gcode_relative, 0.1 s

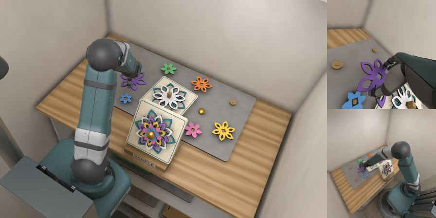R 574 204 105, -1 10 -99, 98 21 1, 49, tips 15 4 124, 15 89 125, 7 45 63. Base. Camera -218 -365 1209, 53 26 -81, 52 -85 7

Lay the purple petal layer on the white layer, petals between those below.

G91 G1 X5.6 Y-22.5 Z0.2 A-0.2 B0.0 C-2.2 S33.8
